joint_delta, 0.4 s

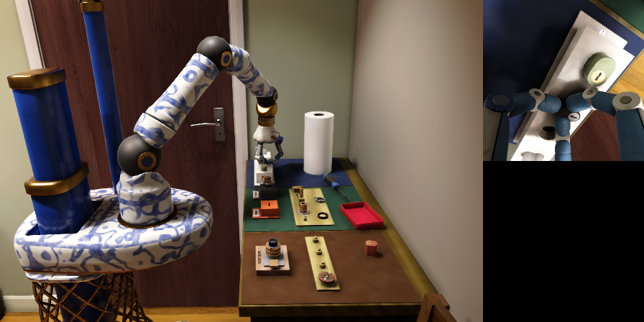R joints -36 41 20 88 -14 55 -119, 390 393 45, -4 -1 -100, -100 2 4, 10, tips 0 -12 131, 12 6 131, -13 6 132. Torso joints 458. Base. Camera 368 -919 554, -5 93 -35, 100 4 -4

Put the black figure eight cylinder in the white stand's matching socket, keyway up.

R500498501499500502500501t500498500i501501500m499501500 B500500500
